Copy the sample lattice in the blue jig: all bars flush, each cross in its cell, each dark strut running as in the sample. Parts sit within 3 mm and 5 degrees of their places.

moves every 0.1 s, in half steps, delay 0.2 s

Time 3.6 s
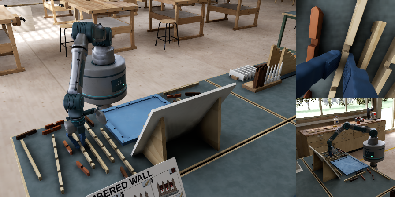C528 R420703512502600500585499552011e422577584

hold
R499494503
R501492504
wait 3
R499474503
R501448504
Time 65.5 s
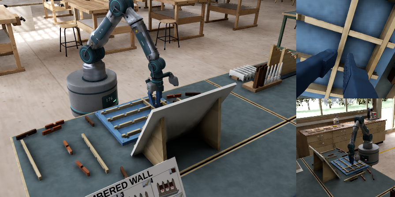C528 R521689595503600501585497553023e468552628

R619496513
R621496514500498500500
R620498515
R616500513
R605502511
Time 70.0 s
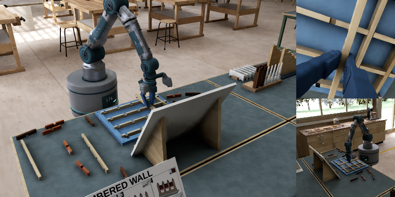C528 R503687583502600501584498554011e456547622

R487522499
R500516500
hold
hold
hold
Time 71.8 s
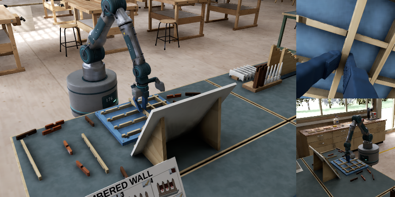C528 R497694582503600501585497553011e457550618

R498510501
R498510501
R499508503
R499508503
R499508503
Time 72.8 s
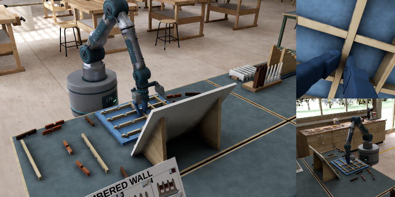C528 R497700582502600501585497553011e460553615

hold
R500498500
hold
hold
hold
hold
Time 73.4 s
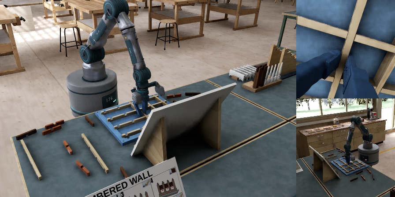C528 R497700582502600501585497553011e460553615

hold
R499498503500500500514
R499498503500500500507
hold
R498498501
hold
R501494502
R502482503
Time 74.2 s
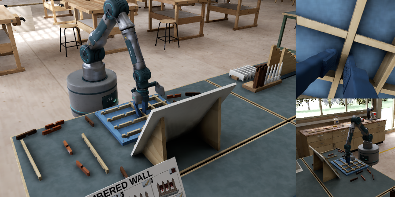C528 R497700582502600501585497553018e460553615

R501464504
R494452499
R488448489
R475458466500500500506
R455472438
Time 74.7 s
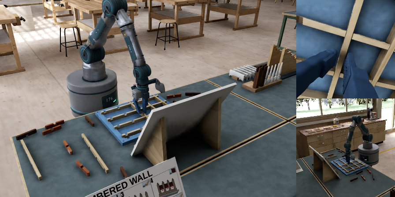C528 R496691581503600501585497553018e456548619

R438484416
R431492404
R430496403
R427498402
R428498401
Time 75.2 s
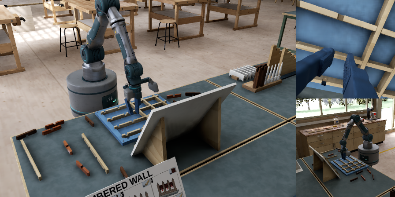C528 R483687562503600501585497553024e446549610

R428498401
R428498401
R427498402
R427498402
R430498403
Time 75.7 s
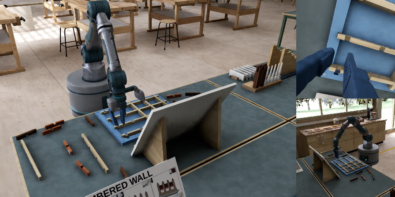C528 R463687533503600502585497553024e437556596

R431500404
R432500406
R438502416497500502500
R448506431
R464512452
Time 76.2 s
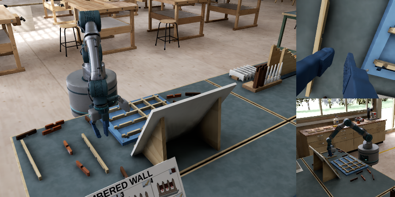C528 R447688510503600502585497553024e428567583

R480518473
R491516489
R497508499
hold
hold
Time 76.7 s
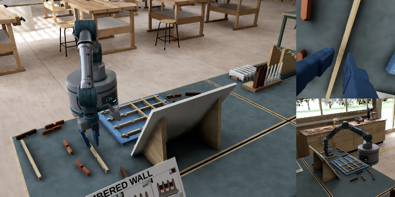C528 R440692500502600501585498553024e425574578

hold
hold
hold
R499496503
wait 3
R499516503
R501536502
R501550502
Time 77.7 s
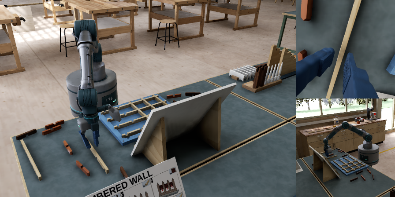C528 R440692500502600500585498553024e426574578

R500544500500500500500
R497528502
R494510499
R496502501
hold
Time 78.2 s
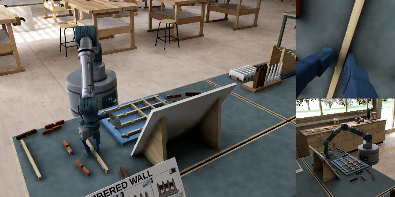C528 R440703500502600501585498553024e426580575

hold
R499496503500500500476
hold
hold
hold
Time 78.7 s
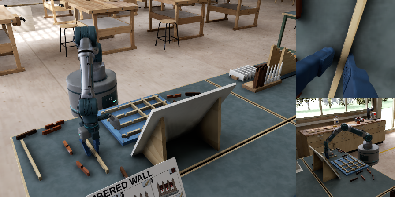C528 R439703500502600501585498553014e426580575

hold
hold
R499476503
R501454504
R503434508
R506432517
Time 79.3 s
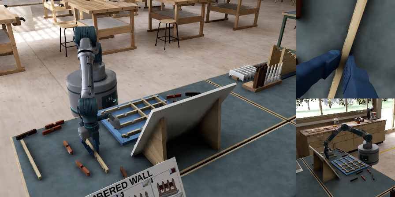C528 R439699500502600501585498553011e426577576

R521444544
R539462570
R551478593
R556488604
R559496609
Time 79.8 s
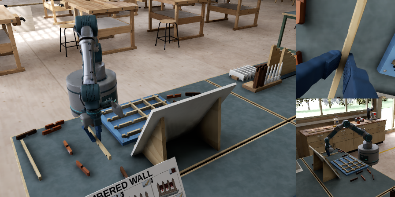C528 R445688510502600500585498553011e429564587

R559496609
R559496609
R559496609
R559498609
R558498608
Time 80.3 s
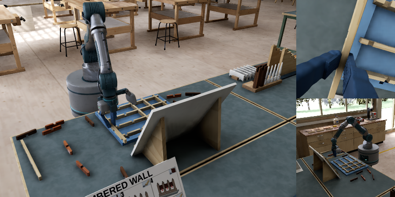C528 R460687538502600500585499553011e437552601

R555498603
R551498596
R541504578
R531510559
R516518532
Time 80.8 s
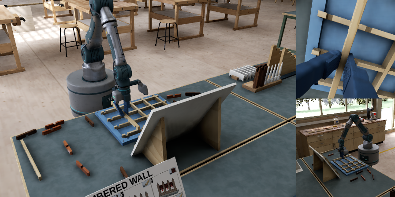C528 R474687564502600500585499553011e444546613

R506522513
R500516500
hold
R498496501
hold
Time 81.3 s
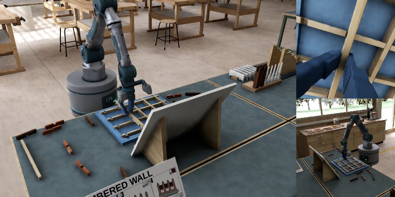C528 R478692570502600501585498553011e446548612

hold
R501502502
R501506502
R501508502
R499508503
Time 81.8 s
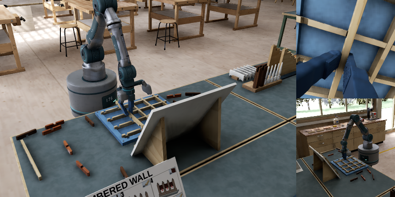C528 R478692570502600501585498553011e447548612

R499510503
R499510503
R498510501
R498508501
R499508503
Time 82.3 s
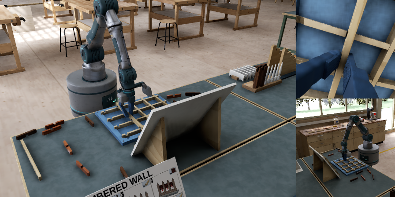C528 R478696570502600501585498553011e448550610

R499508503
R499510503
R499510503
R499508503
R499508503
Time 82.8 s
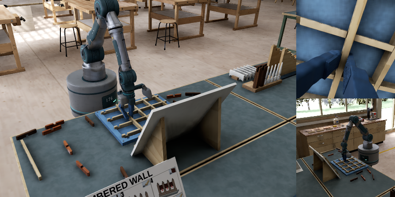C528 R478699570502600501585498553011e449552608

R499508503
hold
hold
R499498503
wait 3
R499498503500500500515
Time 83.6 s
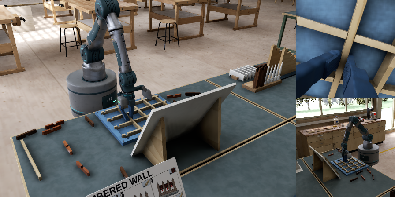C528 R478700570502600501585498553011e450552608

R499498503500500500507
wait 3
R501498502
R502496503
R502478503
R499458503
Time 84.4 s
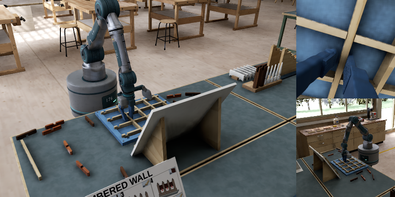C528 R478700570502600501585498553018e450552608

R492444498
R482446490500500500506
R457458471
R433474453500498500500
R412486438
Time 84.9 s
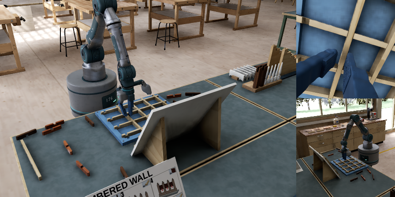C528 R475689568502600500585498553024e443546613

R403492432501498502500
R398496431
R399498430498498501500
R400498431498498501500
R400498431
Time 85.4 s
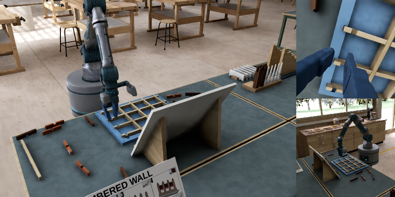C528 R452687551503600502584497554024e430547605

R399498430499498503500
R398498431
R399498432
R399498430497498502500
R401498428
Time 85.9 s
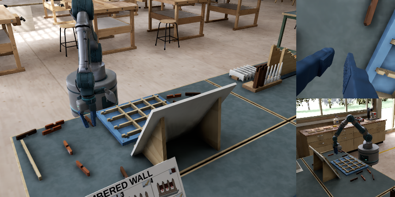C528 R426687532503600502583497556024e417553595

R399498430
R399498430499498503500
R399498430
R400498431
R400498431498498501500
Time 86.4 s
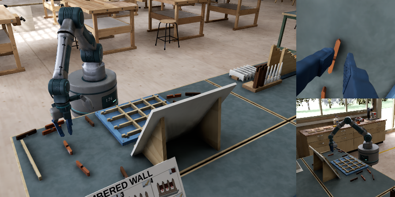C528 R400687513502600501582497557024e404564585

R403498432
R408500436
R420504447
R437508458497498502500
R461514473
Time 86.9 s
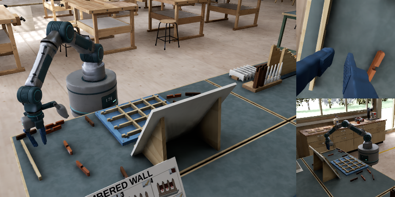C528 R375687495502600502581497558024e391580576

R480518487
R493512497
hold
hold
R499496503
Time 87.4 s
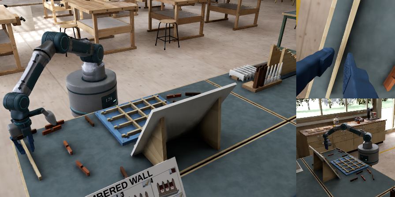C528 R367691490502600501581498559024e388586573

hold
R498508501
R499530498
R499546498
R500550500
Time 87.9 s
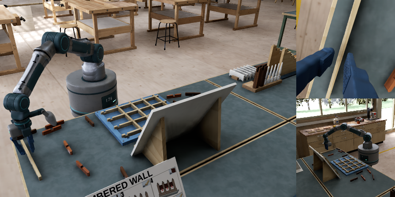C528 R367694489501600500581499559024e388588573

R498536501
R497520502
R496506501
hold
hold
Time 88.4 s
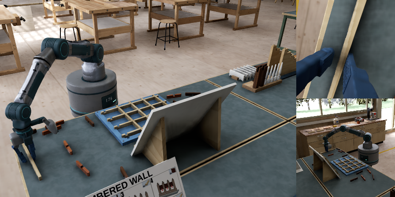C528 R367703489501600500581499559024e387594571

hold
R499496503500500500476
hold
hold
hold
hold
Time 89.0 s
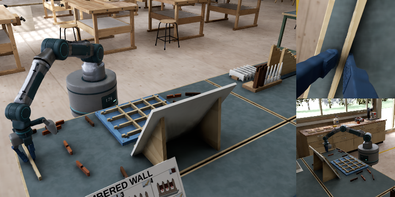C528 R367703489501600501581499559011e387594570

hold
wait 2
R501474504
R502450503
R508430509
R518432517500502500500
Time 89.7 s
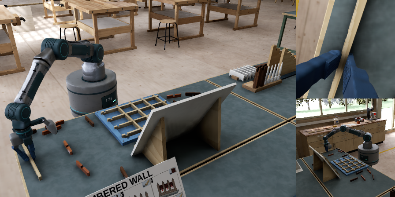C528 R367700489501600500581499559011e388591572

R546446537
R573464557
R595480572500502500500
R601490578
R603496581502502499500
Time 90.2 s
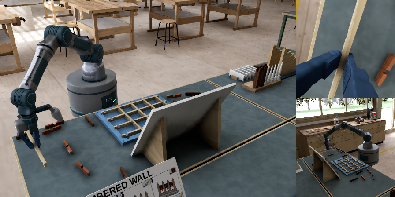C528 R381687499501600500582500558011e396572580

R603498581
R605496580502502499500
R603496578
R603496578501502497500
R602498579
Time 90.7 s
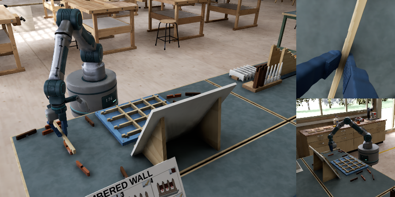C528 R405687518500600500583500556011e410558590

R603498581501502497500
R605498580502502499500
R603498578502502499500
R602498577502502499500
R600498576
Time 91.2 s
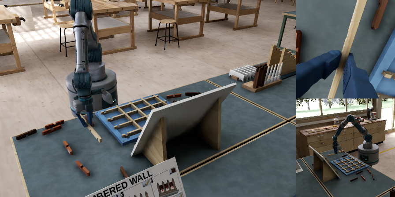C528 R432687538500600500584500555011e423549601

R595498572501502497500
R580502560
R561506546501502497500
R534518526
R512524511
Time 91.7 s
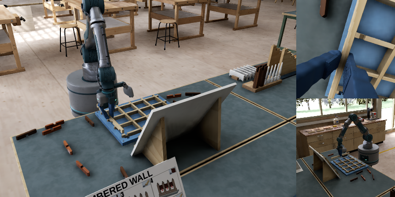C528 R457688557501600500585500553011e434546608

R501518502502500499500
hold
hold
hold
R499500503
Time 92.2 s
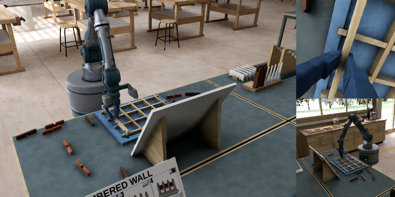C528 R458692558501600501585498553011e436548606

R499504503
R499506503
R499508503
R499508503
R499508503
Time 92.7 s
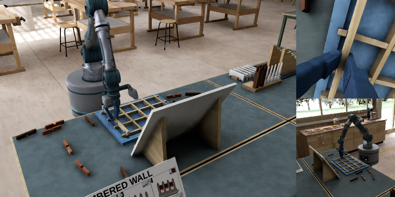C528 R458693558501600500585499553011e437549605

R499508503
R499510503
R498510501
R498510501
R499508503
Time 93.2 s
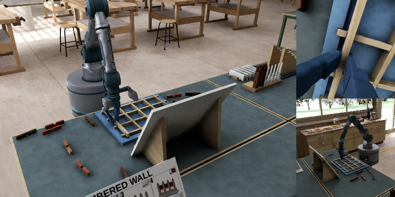C528 R458697558501600501585499553011e437551603

R499508503
R499510503499500498500
R501510502
R499508503
R499506503
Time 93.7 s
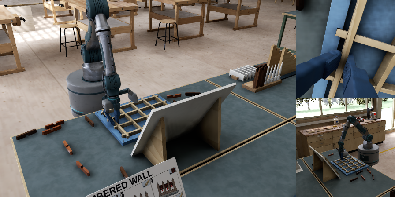C528 R458700558502600500585498553011e438552601

hold
R499498503
hold
hold
R499498503
hold
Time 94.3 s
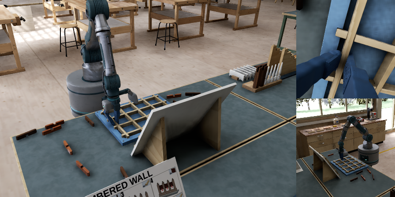C528 R458700558502600500585498553011e438552601

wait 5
R499498503500500500514
R499498503500500500507
hold
hold
hold
R501496502
R502494503
R502482503
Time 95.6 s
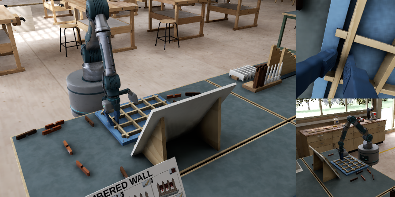C528 R458700558502600500585498553018e438552601

R501464504
R494450499
R486448490500500500506
R467458471
R443472449
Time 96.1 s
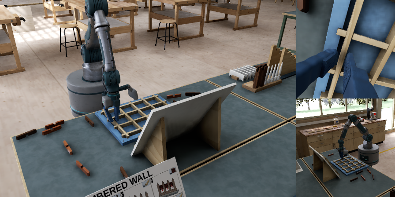C528 R457691557502600500585498553018e435548606

R424484430
R415492424501498502500
R413496421
R413498421
R410498420498498501500
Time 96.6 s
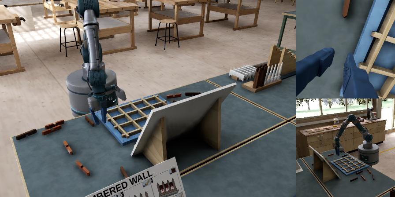C528 R439687539502600501584497554024e425550600

R410498420
R413498421
R418500425
R426502434498498501500
R436506446
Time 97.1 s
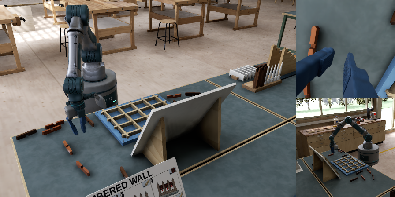C528 R416687518502600501584497555024e413559589

R457512463
R477518479
R491516494
R497506499
R499498503498500501500
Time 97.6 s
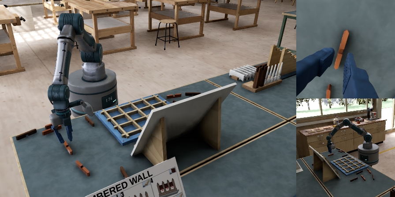C528 R406692509502600501583498556024e408567583

hold
hold
R501510502
R500530500
R498546501
